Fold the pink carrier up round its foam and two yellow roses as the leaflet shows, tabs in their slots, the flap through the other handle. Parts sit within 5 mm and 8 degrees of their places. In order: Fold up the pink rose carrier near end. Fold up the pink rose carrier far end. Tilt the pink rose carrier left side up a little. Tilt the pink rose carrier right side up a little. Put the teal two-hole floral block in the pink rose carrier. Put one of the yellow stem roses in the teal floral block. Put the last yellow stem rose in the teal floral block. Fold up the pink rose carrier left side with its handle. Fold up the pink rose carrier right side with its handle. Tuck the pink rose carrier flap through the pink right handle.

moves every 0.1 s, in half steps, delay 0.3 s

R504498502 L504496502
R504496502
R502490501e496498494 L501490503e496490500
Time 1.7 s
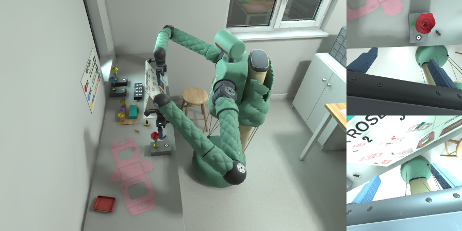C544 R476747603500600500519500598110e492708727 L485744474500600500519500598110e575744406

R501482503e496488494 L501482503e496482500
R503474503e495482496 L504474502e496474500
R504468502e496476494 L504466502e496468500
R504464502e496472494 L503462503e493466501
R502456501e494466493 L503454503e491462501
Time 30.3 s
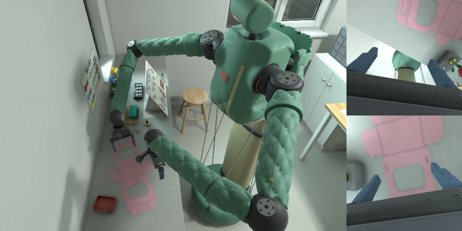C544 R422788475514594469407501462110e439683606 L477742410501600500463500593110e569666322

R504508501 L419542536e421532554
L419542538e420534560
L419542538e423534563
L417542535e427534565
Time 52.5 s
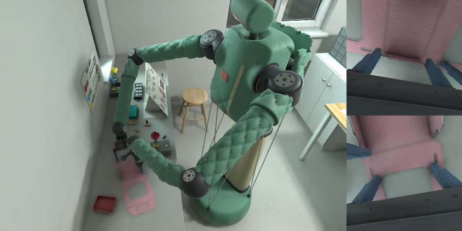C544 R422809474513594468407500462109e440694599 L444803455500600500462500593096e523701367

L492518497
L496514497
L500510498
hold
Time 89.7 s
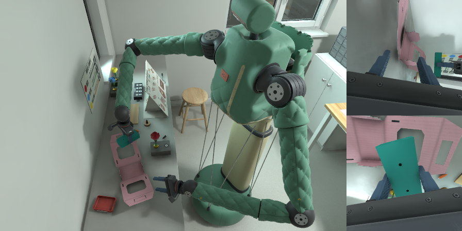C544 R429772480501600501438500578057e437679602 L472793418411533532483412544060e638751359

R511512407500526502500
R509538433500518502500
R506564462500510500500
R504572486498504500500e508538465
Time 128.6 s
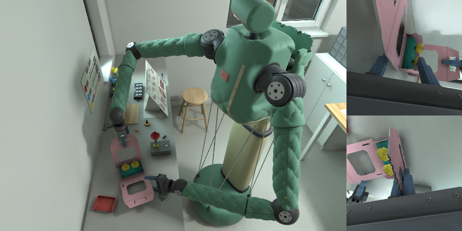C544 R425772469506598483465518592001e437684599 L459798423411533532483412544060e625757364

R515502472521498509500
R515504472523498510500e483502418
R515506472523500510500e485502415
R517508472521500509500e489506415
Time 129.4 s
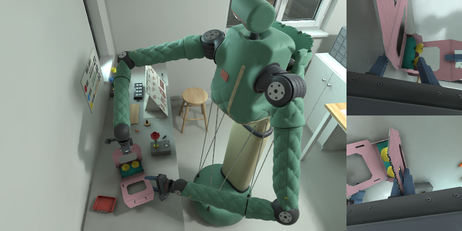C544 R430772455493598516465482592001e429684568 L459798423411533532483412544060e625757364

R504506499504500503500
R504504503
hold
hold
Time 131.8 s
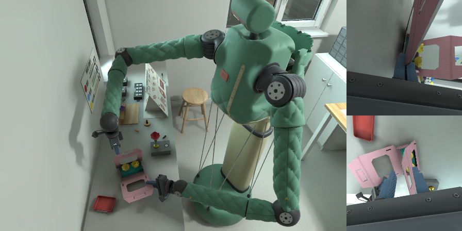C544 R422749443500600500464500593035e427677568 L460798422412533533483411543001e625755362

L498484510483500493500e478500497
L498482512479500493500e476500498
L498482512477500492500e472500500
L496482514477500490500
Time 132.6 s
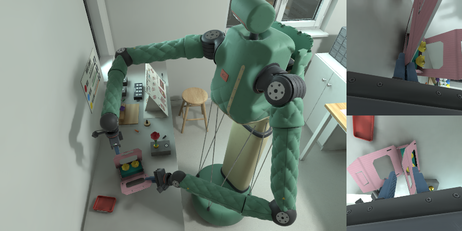C544 R422749443499600500464500593035e427677568 L458793425415546525476424561001e621756363

L495486517477500492500
L495486517475500490500
L493488519475500490500
L493490519475500490500e446498506
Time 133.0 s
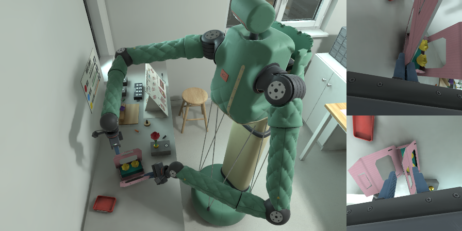C544 R422749443499600500464500593035e427677568 L457790429418556516471438573001e615757364

L495490517477500490500
L493492519477500490500
L493492521477502490500
L493494519477502490500
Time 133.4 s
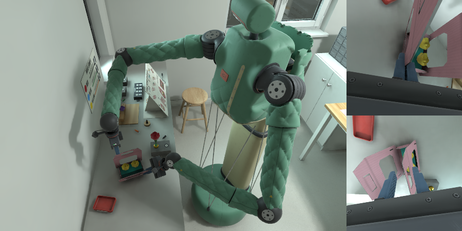C544 R422749443499600500464500593035e427677568 L456787433423563505468454583001e607758366

L495496521475500490500
L495496521475500490500
L493498521477500490500e445498518
L493500519479500491500e445496516
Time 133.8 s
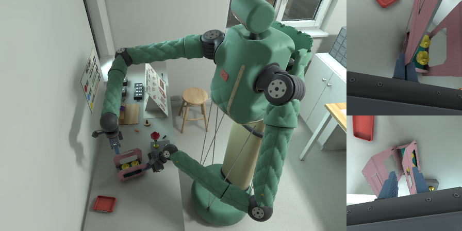C544 R422749443500600500464500593035e427677568 L454785437427568494465471589001e597758369

L493500521477502490500
L493502521479502491500
L493502519479500491500
L495504519479500493500
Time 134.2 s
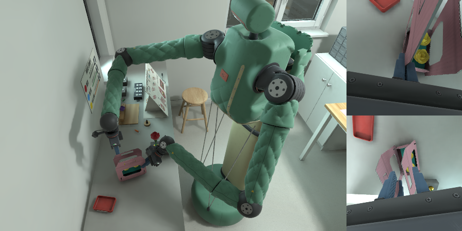C544 R422749443499600500464500593035e427677568 L452784442432571481463490593001e587758373

R504500499 L496504515483500493500
R504520499 L496504512489500494500
R504542499 L499504508494500497500
R505552497e504526485 L501502504496502499500
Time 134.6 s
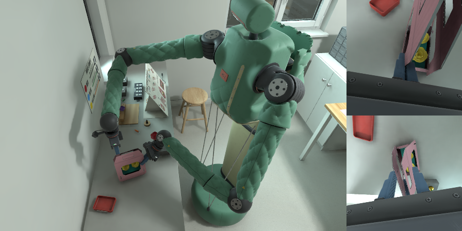C544 R422749443500600500464500593035e427677568 L450784446437571469463509593001e577758378

R505556497e505526483
R502552498500498500500e505526483
R504546501
R504524501500500500500
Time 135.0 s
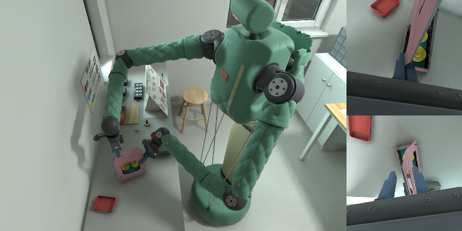C544 R423757443500600500464500593035e428681567 L450784448439570464464516592001e573758381

R502506500
hold
hold
R502496500500502500497 L502502500502500500530
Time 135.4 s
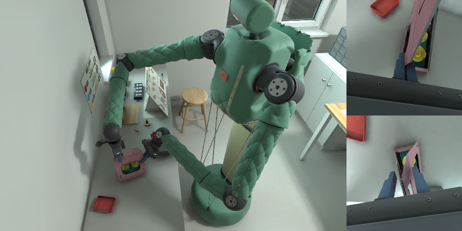C544 R423767443500600500463500593035e429685566 L450784448439570464464516592001e573758380

R500496502
R499498504
R500498502500500502497 L504496501
L519478509
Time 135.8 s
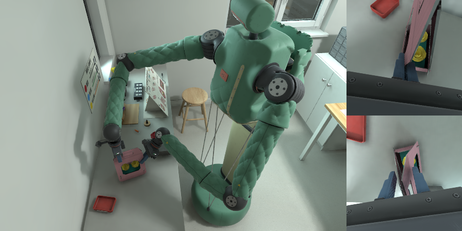C544 R422767443500600500464500593035e429685566 L450784448439570464464516592014e573758381

R504498503500500500497 L534462518502500500500e499496496
R504498503 L540456516510502500500
R502498502500500500497 L535458508518504501500
L525470494528506504500
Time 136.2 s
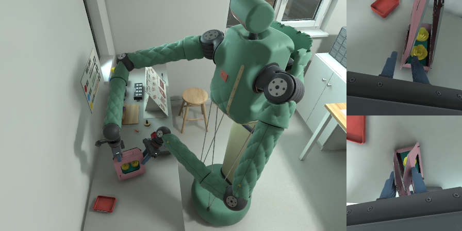C544 R422767443500600500464500593027e429685567 L452782449439571464464515592031e574758381

R502498500500500500497 L513484484534508505500
R502498500 L507488481536510504500e545490461
R502498502500500500497 L507488481536510504500e543486460
R501498504 L507488481536508504500e544486462
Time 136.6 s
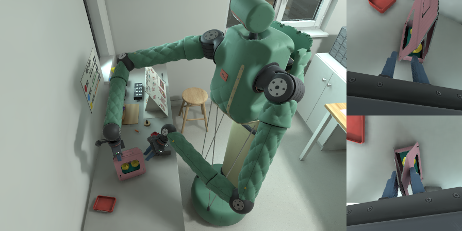C544 R422767444500600500464500593022e429685567 L458775450437574478467500595031e580758377

R501498504500500500497 L509486483536508504500e544486464
R502500502 L504484485536508506500e540486466
R502500502502500502497 L503486484536510506500
L499486484536510504500
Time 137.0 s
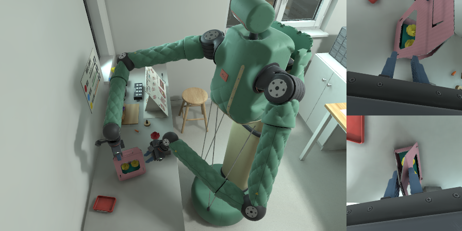C544 R422767444500600500464500593017e429685568 L459773446434575503474473593031e591756369

R502500500500500500497 L494486485536508504500
R502500502 L491484491536508506500
R501500504500500500497 L489486492536510504500
L483484491536510504500
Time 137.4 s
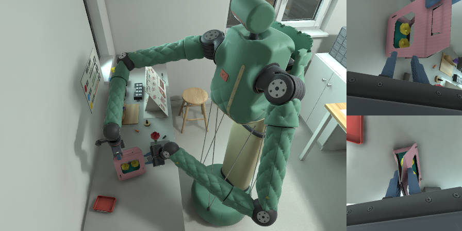C544 R421767445499600500464499593013e429685568 L459770442433569527481448584031e600753362

R502500502500500500497 L477484492538508506500
L474484496536508506500
R504500501500500500497 L472484498536510504500
L470482497536510504500
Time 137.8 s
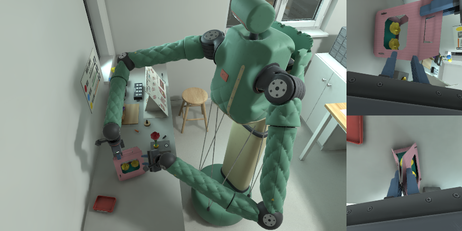C544 R421768445500600500464500593008e429685569 L455767441434557549488427567031e603749357

L468482497536508504500
L470482499536508504500
L468482497538508506500
L468480497536508506500
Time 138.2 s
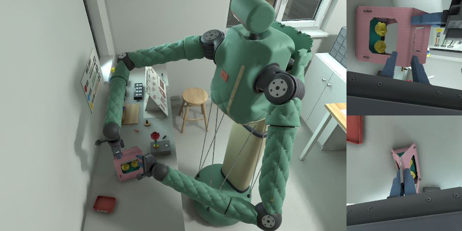C544 R421768445500600500464500593003e429685569 L448764440437539567494411546031e600746354

L470480497536508504500
L468480499536508504500
L467482505534508503500
L472488524524506504500
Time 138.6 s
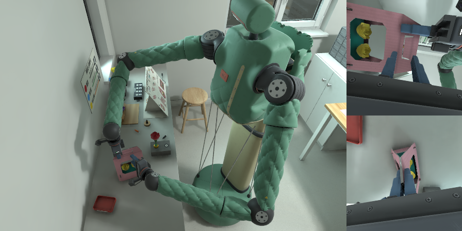C544 R421768446500600500464500593003e429685569 L440760439440517578498402521031e597753362

L478492537512502502500
L490496527504500501500
L498496510
hold
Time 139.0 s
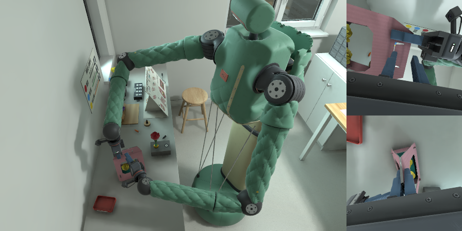C544 R421768446500600500464500593003e429685569 L433758442444499583501400499031e590762377

hold
R502498498
hold
hold
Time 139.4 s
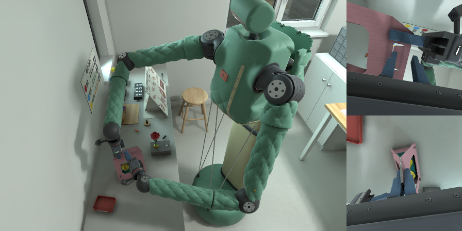C544 R421768446500600500464500593003e429685569 L432758444444498583501400498031e588763379

hold
R504500499
R504502499
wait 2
L498498512
L492498523500498500500
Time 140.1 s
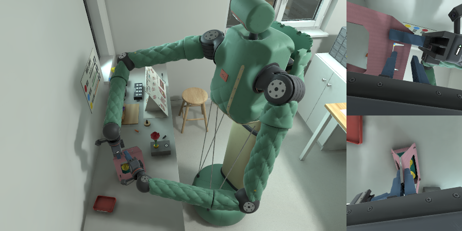C544 R421768445500600500464500593003e429685569 L432758445444498583501400499031e588763379

L492496525
L497496520
L498496514
L497496516
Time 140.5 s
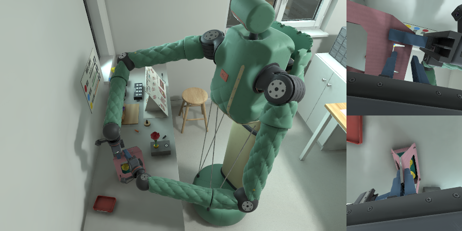C544 R421768445500600500464500593003e429685569 L431758448444498583501400499031e587763381

R505502497500502500490 L495492517
R505502497 L497488516
L500488512e481496503
hold
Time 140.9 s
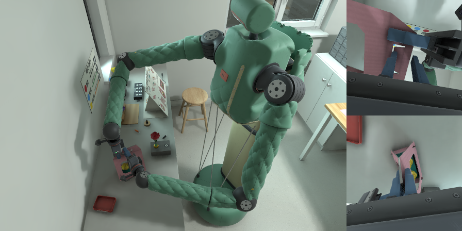C544 R421768446500600500464500593005e429685569 L430758450443499582501400499031e586764382

hold
hold
hold
L501490508504500501467
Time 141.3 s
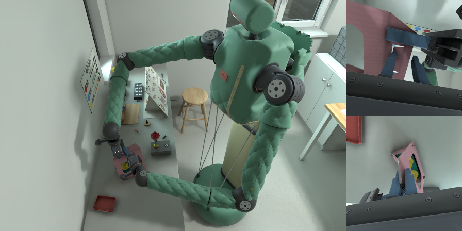C544 R421768446500600500464500593006e429685569 L429758451443499582501400500033e585763381

hold
hold
hold
hold
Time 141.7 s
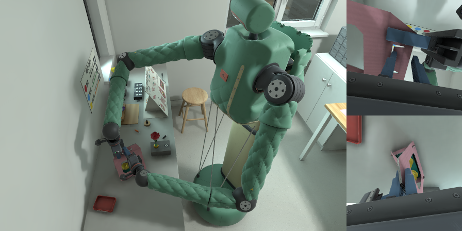C544 R421768446500600501463500593006e429685569 L429758451443499582500400499025e585763381

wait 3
L502494502
L505494497
L505494493
L506494491
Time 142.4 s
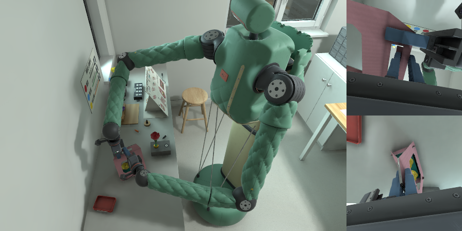C544 R421768446500600501463500593006e429685569 L429757451443499582501400499018e585763381

hold
hold
L502496500
hold
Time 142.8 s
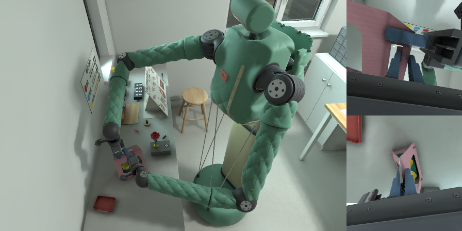C544 R421768446500600501463499593004e429685569 L430757450444499583500400499018e586763381

L502496500502500502510
hold
hold
hold
hold
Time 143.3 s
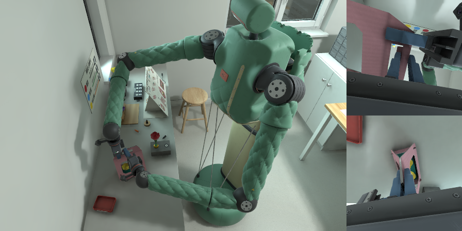C544 R421768446500600500464500593003e429685569 L430757450444499583501400499018e586763381

L504496499500500500500
hold
L502496502
L499496506
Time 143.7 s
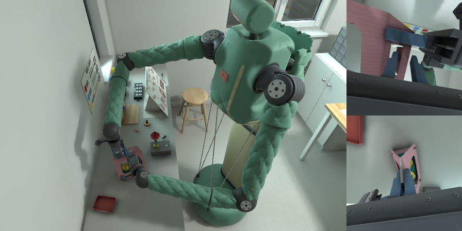C544 R421768445500600500464500593003e429685569 L430757450444498583501400498028e586763381

L499496508
L499496508
L501496508
L500496510
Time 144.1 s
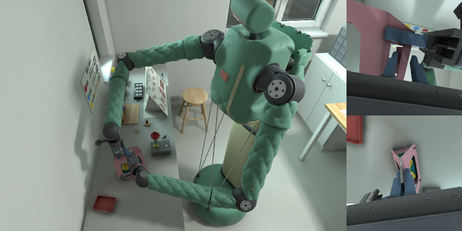C544 R421768445500600500464500593003e429685569 L430757451444498583501400498028e585763381

hold
L501494506
hold
hold
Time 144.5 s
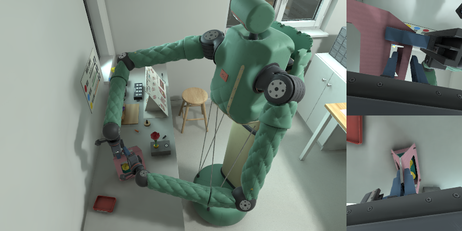C544 R421768446500600500464500593003e429685569 L429757452444499583501400499028e585763382

L501494504502500500472
hold
hold
hold
hold
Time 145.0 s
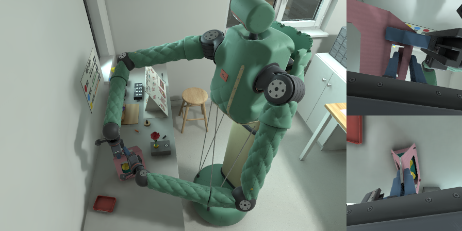C544 R421768446500600500464500593003e429685569 L429757452444498583501400498017e585763382

hold
L502496502500500500512
R505500497
R505498497
R504496499 L502498500500500502500
hold
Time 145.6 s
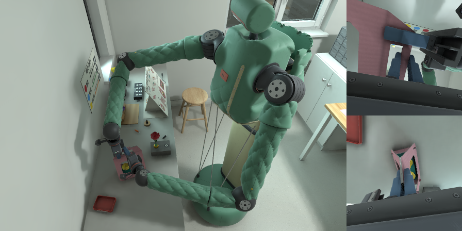C544 R421768446500600500464500593003e429685569 L429757452444498583500400498017e585763382

hold
L504496501
hold
hold
hold
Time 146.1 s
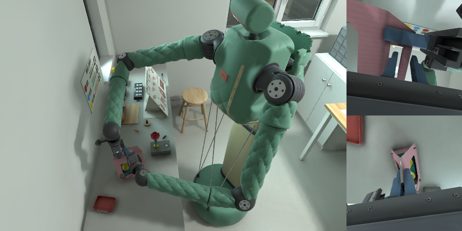C544 R421768446500600500465500594003e429685569 L429757452444498583501400498028e585763382

R502498498500500500536 L513496484
L523496467
L531498460
L533498461e519494483
L536500451e524492477
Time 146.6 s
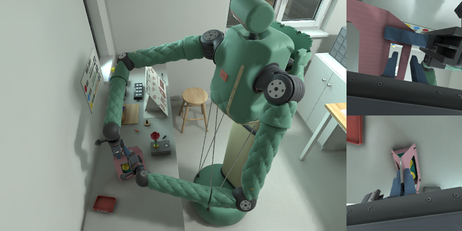C544 R421768445500600500465500594003e429685569 L431757450444498583501400499028e586763382

R502492500 L542498442
R502466500 L544498442
R504436501 L536496453
R505416509e491464503 L522500473
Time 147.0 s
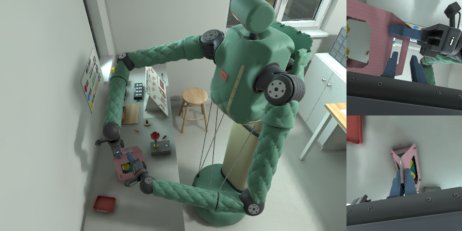C544 R421768445500600500465500594015e429685569 L438757440443498582501400499028e593762377

R505412521e492458513
R503422547
R504442567
R503452571
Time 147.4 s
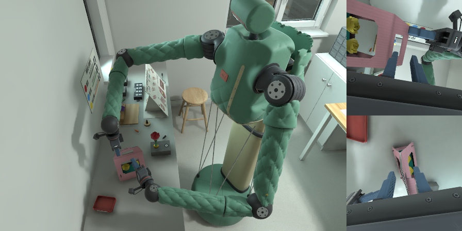C544 R421754447500600500465500594039e428680571 L444757432444498583501400498028e601761373

R504464561 L502496500
R505480533
R503492509
hold
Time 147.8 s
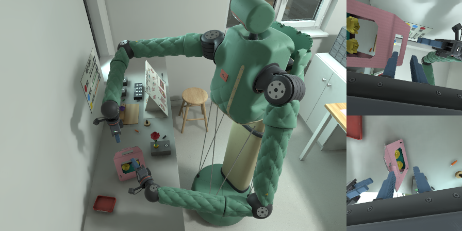C544 R422742460500600500465500594039e429673584 L443757432444498583501400499028e601762373

hold
hold
hold
R506496503 L504496503
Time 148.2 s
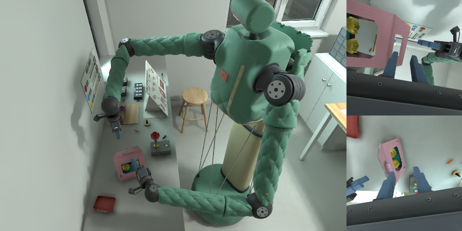C544 R422740463500600500465500594039e430672588 L443757431444498583501400498028e601762373

L504496503
L504496501
R502496498
hold
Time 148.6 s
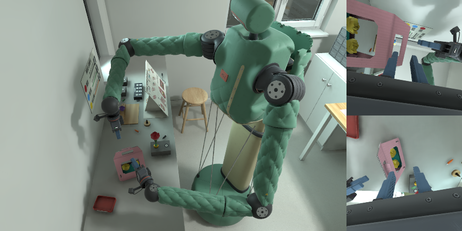C544 R422740463500600500465500594039e430672589 L443757432444498583501400499028e601762373

hold
hold
hold
hold
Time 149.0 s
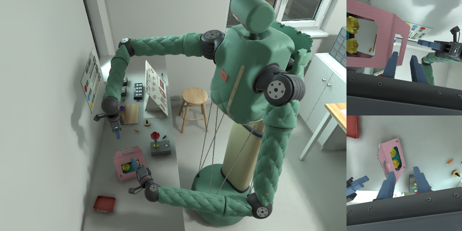C544 R422740463500600500465500594039e430672589 L443757432444498583501400498028e601762373

hold
hold
hold
hold
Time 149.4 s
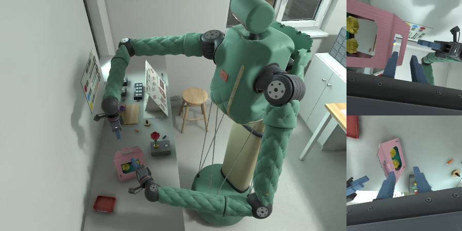C544 R422740463500600500465500594039e430672589 L443757432444498583501400498028e601762373

hold
hold
hold
hold
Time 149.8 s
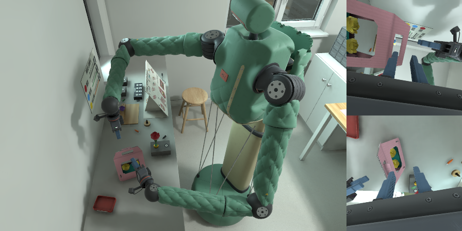C544 R422740463500600500465500594039e430672589 L443757432444498583501400498028e601762373

done
